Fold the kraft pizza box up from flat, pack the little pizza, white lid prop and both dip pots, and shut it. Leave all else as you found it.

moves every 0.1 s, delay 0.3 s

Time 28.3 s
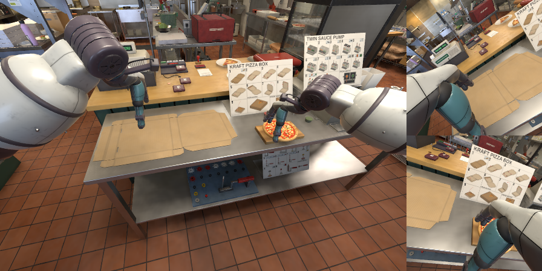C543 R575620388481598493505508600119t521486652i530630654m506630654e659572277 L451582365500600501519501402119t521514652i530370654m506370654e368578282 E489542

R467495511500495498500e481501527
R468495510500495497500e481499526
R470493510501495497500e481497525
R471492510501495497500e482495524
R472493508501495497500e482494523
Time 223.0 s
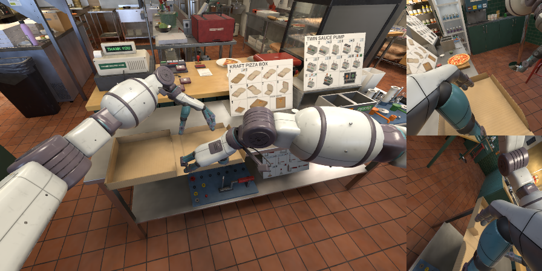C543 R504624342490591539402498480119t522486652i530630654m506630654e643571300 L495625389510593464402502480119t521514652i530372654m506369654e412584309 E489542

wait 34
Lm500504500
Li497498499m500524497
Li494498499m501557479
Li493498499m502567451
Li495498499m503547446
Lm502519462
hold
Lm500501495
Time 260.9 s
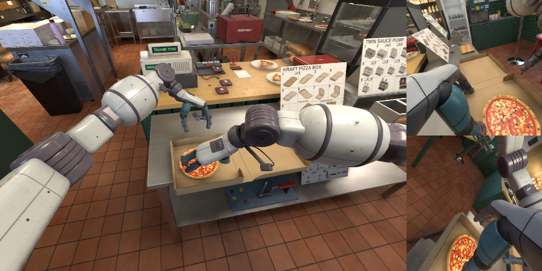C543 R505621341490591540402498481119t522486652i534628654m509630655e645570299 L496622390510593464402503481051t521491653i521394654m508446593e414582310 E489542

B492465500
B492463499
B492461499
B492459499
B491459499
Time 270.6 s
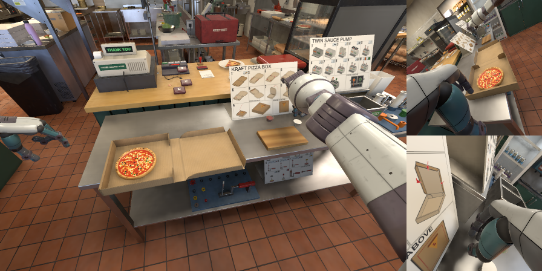C543 R644648451502600500598498519015t521540653i534575655m509576654e591571335 L367612347512599507416514447051t521491653i521394654m508446593e336572222 E489542

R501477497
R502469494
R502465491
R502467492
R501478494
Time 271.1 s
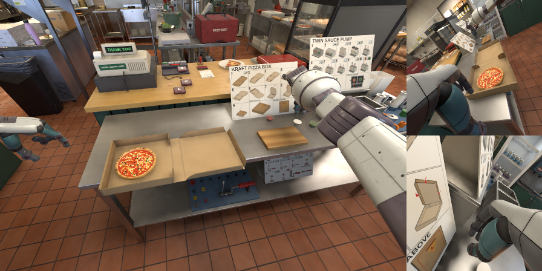C543 R645640451502600500598498520014t521540653i534575655m509576654e598571332 L367612347512599507416514447051t521491653i521394654m508446593e336572222 E489542

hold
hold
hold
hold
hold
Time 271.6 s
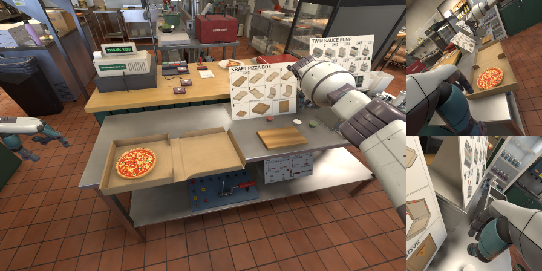C543 R645629448502600501598498520014t521540653i534575655m509576654e610570327 L367612347512599507416514447051t521491653i521394654m508446593e336572223 E489542

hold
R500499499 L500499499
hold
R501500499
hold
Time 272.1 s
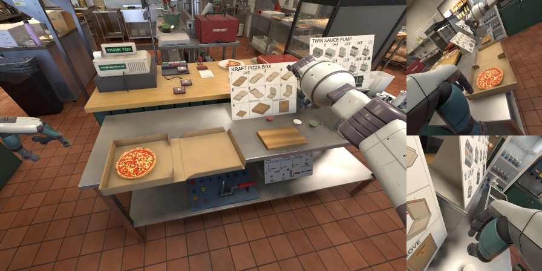C543 R645629448502600500598498520014t521540653i534575655m509576654e610570327 L367612347512599507416514447051t521491653i521394654m508446593e336572222 E489542

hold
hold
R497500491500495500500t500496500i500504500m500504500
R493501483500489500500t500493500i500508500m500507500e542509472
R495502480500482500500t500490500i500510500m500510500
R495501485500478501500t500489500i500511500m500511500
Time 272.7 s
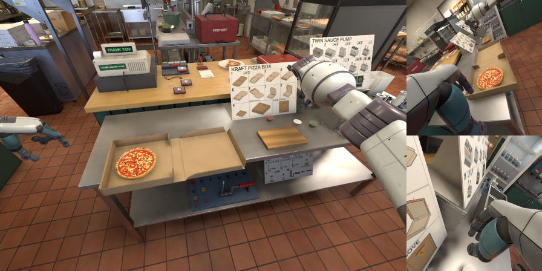C543 R645629448502600500598498520014t521540653i534575655m509576654e610570326 L367612347512599507416514447051t521491653i521394654m508446593e336572222 E489542

R495501489499475501500t500489500i500511500m500511500
R494502491499474501500t500491500i500509500m500509500
R494502492499474501500t500494500
R495503491500475501500
R495502491500475502500i500501500
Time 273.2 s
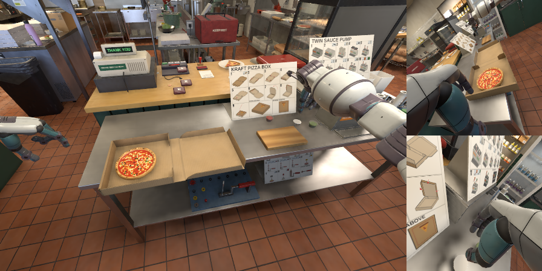C543 R642629441503600501588497548041t521527653i534589655m509589654e629574313 L367612347512599507416514447051t521491653i521394654m508446593e336572222 E489542

R495503491500474502500e523494478
R494503492500474502500
R494504492500474501500
R494505493500475501500 L500500500
R496507494500475501500
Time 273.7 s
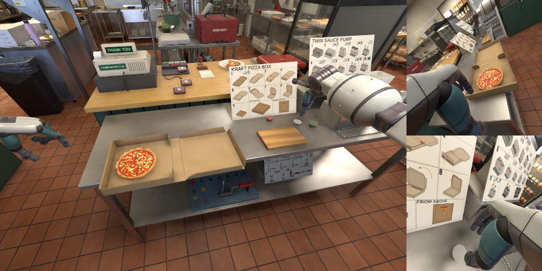C543 R640630437502600501559498581053t521521653i534595655m509595654e642573301 L367612347512599507416514447051t521491653i521394654m508446593e336572222 E489542

R497508496500474502500
R500509497500476501500
R500506499500484501500
hold
hold
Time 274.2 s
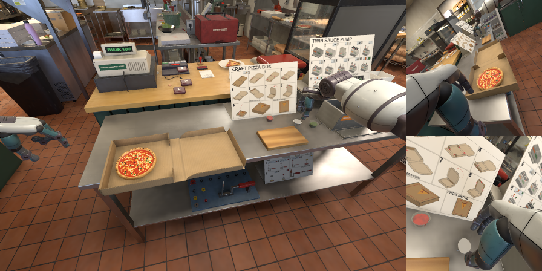C543 R637633434501600501519498598053t521521653i534595655m509595654e648572294 L367612347512599507416514447051t521491653i521394654m508446593e336572222 E489542

hold
hold
hold
R500501500
hold
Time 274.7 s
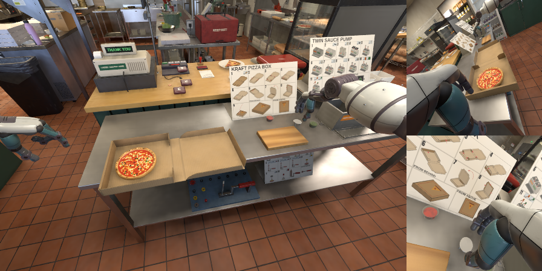C543 R637634433500600502505498600053t521521653i534595655m509595654e648573293 L367612347512599507416514447051t521491653i521394654m508446593e336572222 E489542

R499501500
hold
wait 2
R501512504
R501523507
R500528506
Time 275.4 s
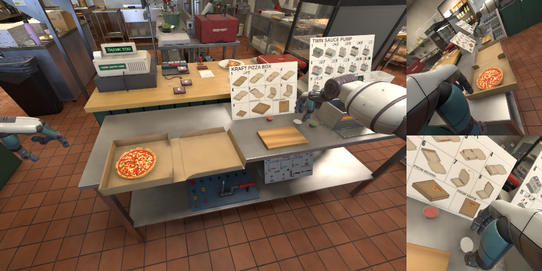C543 R637634433500600502505498600053t521521653i534595655m509595654e648573293 L367612347512599507416514447051t521491653i521394654m508446593e336572222 E489542

R500523504
R500517502
R500514500e498502502
R500508499
hold
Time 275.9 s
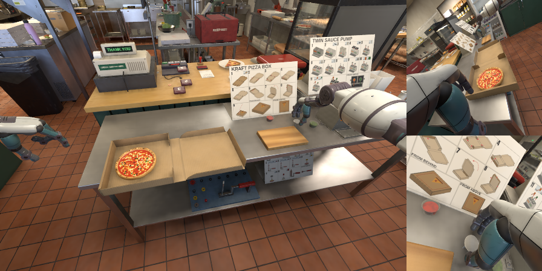C543 R637645436500600501505499600053t521521653i534595655m509595654e645577295 L367612347512599507416514447051t521491653i521394654m508446593e336572222 E489542

hold
Rt500502500i500498500m500499500
Rt500505500i500495500m500495500
Rt500509500i500491500m500492500
Rt500511500i500490500m500490500
Rt500510500i500489500m500489500
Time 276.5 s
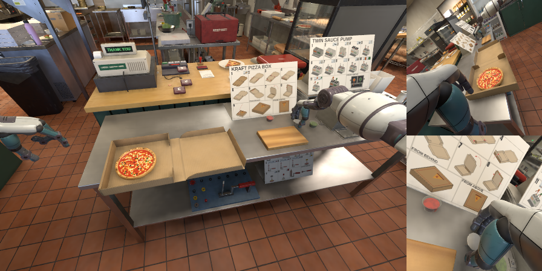C543 R637647436500600502505498600052t521522653i534594655m509595654e644577296 L367612347512599507416514447051t521491653i521394654m508446593e336572222 E489542

Rt500499500i500496500m500499500
Rt500501499i500500499m500500499
hold
Rt501505499i500499499m500498499
R500499500
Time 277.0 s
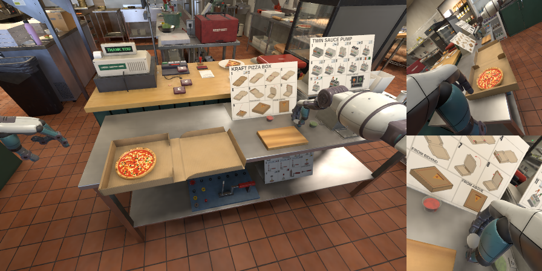C543 R637647436500600502505498600036t521528654i534583655m509586655e644577296 L367612347512599507416514447051t521491653i521394654m508446593e336572222 E489542

R500496500
R500491500
R501486500
R501477498
R502469495
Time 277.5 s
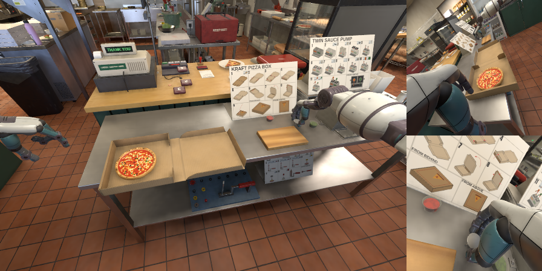C543 R637647436500600502505498600036t521528653i534584654m509587654e645577296 L367612347512599507416514447051t521491653i521394654m508446593e336572222 E489542

R502464492
R502466492
R501478495
hold
R500501501
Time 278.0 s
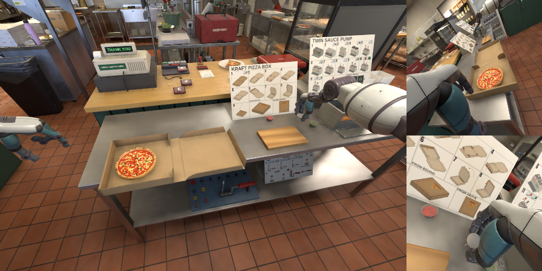C543 R637635434500600502505498600036t521528653i534584654m509586654e648573293 L367612347512599507416514447051t521491653i521394654m508446593e336572222 E489542

hold
hold
hold
hold
R500499499
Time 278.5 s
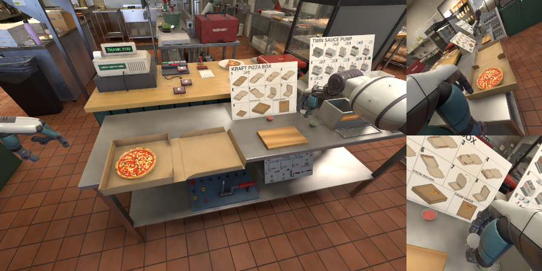C543 R638629433500600502505498600036t522528653i534584654m509586654e649571292 L367612347512599507416514447051t521491653i521394654m508446593e336572222 E489542

hold
hold
hold
R482493494500499500500
R464487488500498500500
R449486483500497500500e507492492
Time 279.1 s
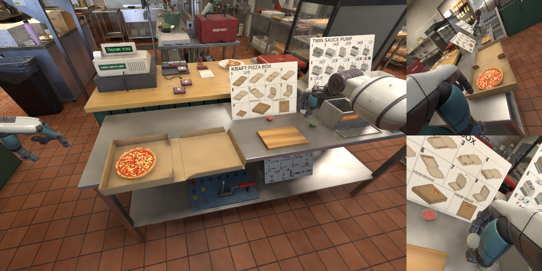C543 R638629433500600502505498600036t522528653i534584654m509586654e649571292 L367612347512599507416514447051t521491653i521394654m508446593e336572222 E489542

R445490481500497500500
R442494481
R443498481499498500500
R443498482499497501500
R443496481499497501500
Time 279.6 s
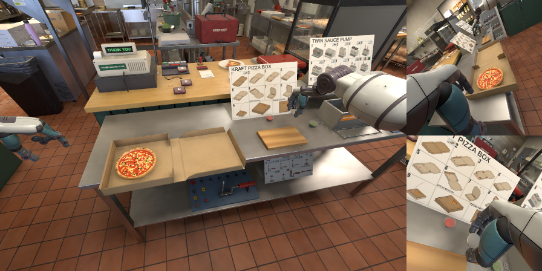C543 R617624426500600503501497600036t522529653i534584654m509586654e652569290 L367612347512599507416514447051t521491653i521394654m508446593e336572222 E489542

R442497481500497501500e494503507
R442498481500497500500
R443498481500497500500
R443498481499497500500
R443498482499497500500
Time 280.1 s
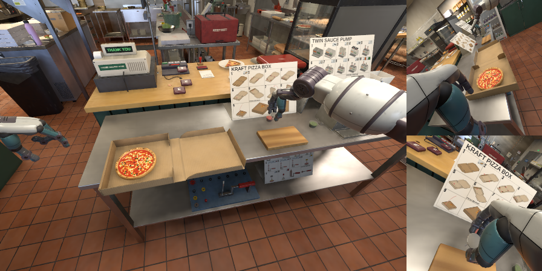C543 R591623418500600502498498600036t522529653i534584654m509586654e650571291 L367612347512599507416514447051t521491653i521394654m508446593e336572222 E489542

R443499482500497500500e483509517
R443499481500497500500e482508518
R443499481e480509519
R442499481499497501500
R443499482
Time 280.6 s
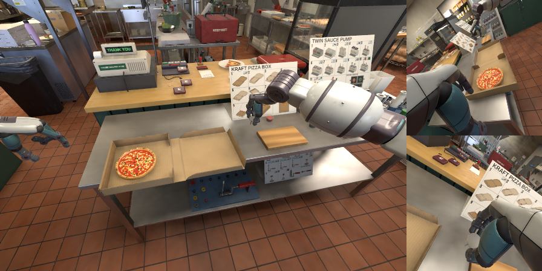C543 R560622408500600502492498600036t522529653i534584654m509586654e644575298 L367612347512599507416514447051t521491653i521394654m508446593e336572222 E489542

R443500481500497500500
R443500481500497500500e470511522
R442500481500497500500e468510522
R443499482500497500500e465510522
R442501481500497500500e463512521
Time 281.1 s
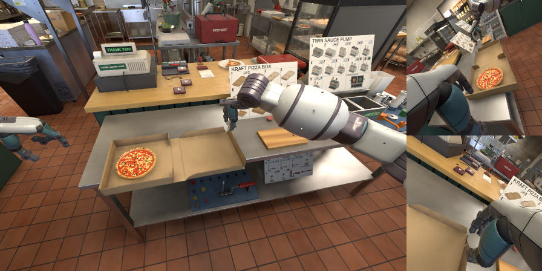C543 R531622398500600502488498599036t522529653i534584654m509586654e632581307 L367612347512599507416514447051t521491653i521394654m508446593e336572222 E489542

R443501481500497500500e461511521
R443501481500497500500e459511520
R443501481500497500500e457510519
R443502481e455510518
R443503481500498500500e454509516
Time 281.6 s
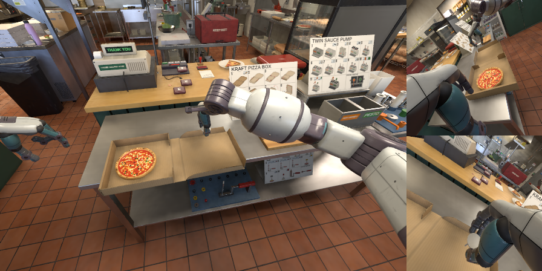C543 R502622389500600502483498599036t522529653i534584654m509586654e615587318 L367612347512599507416514447051t521491653i521394654m508446593e336572222 E489542

R443504481500498500500e452509514
R443503482500498500500e451507513
R443505481e449508511
R443506482e449508509
R443508481e448508506
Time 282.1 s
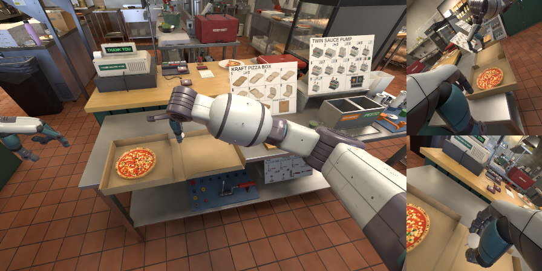C543 R476623381500600502480498598036t522529653i534584654m509586654e592592327 L367612347512599507416514447051t521491653i521394654m508446593e336572222 E489542

R444511481e448508503
R446514482501500501500e450509500
R449519483e453509497
R459523486
R469525490
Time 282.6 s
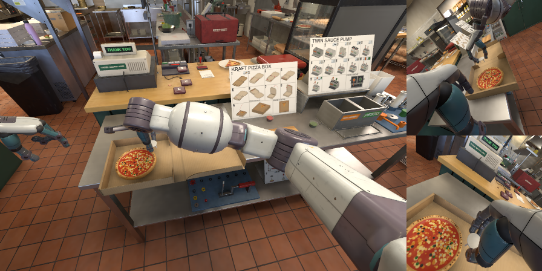C543 R447627372500600501479499598036t522529653i534584654m509586654e566595331 L367612347512599507416514447051t521491653i521394654m508446593e336572222 E489542

R482524494
R490522496
R496518499
R499515499t500502500
R500507500t500501500i500499500m500499500
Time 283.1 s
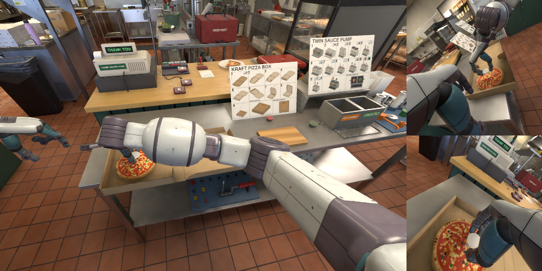C543 R428639366500600502479498598036t522529653i534584654m509586654e548601329 L367612347512599507416514447051t521491653i521394654m508446593e336572222 E489542

R500503500t500499500i500501500m500501500
R500500501500500500500
Rt500499500i500502500m500502500
Rt500499500
Rt500497500i500503500m500503500
Rt500494500i500508500m500507500
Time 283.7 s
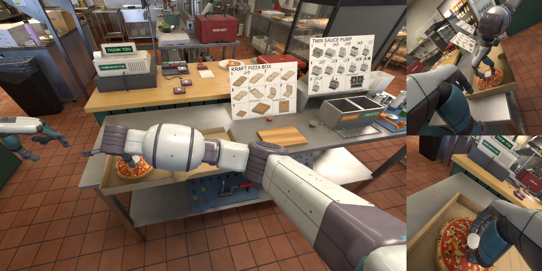C543 R427644365500600502479498598039t521527653i534585654m509587654e548604327 L367612347512599507416514447051t521491653i521394654m508446593e336572222 E489542

Rt500493500i500510500m500508500
hold
hold
hold
hold
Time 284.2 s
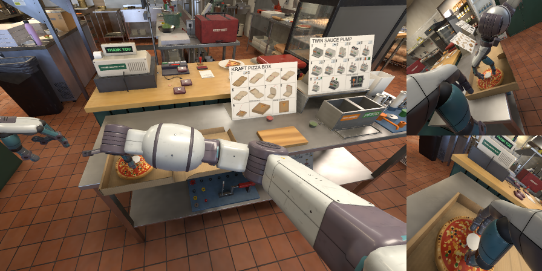C543 R427644365500600502479498598053t521521653i534595654m509595654e547604327 L367612347512599507416514447051t521491653i521394654m508446593e336572222 E489542

Ri499500500
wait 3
R500490500e500493504
R501477500t500498500i500502500m500502500e500488507
R507462502i500503500e504482510
R516456504t500498500m500502500e511481510
R533458509e527482510
R548466513e542485508
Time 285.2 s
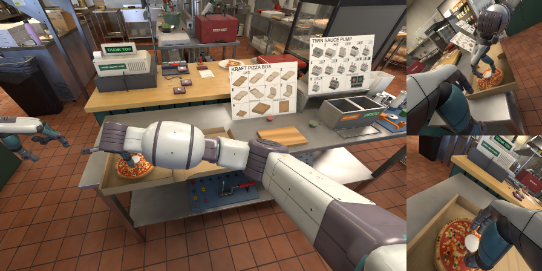C543 R427640365499600502479498598057t521519653i533597654m509597654e548601328 L367612347512599507416514447051t521491653i521394654m508446593e336572222 E489542

R560478517499501499500e553490503
R564484519499502500500e556492499
R565490519499503500500e558493495
R565495518e558495492
R564496518500502499500e557493489
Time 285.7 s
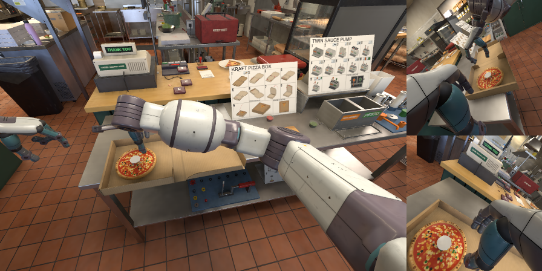C543 R445622370499600502479498598061t521517653i533599654m509599654e563594332 L367612347512599507416514447051t521491653i521394654m508446593e336572222 E489542

R564498518500502499500e556493486
R565499518499502499500e555492483
R565500519499502500500e554492480
R565500519499502500500e553490478
R564501519500503500500e550489477
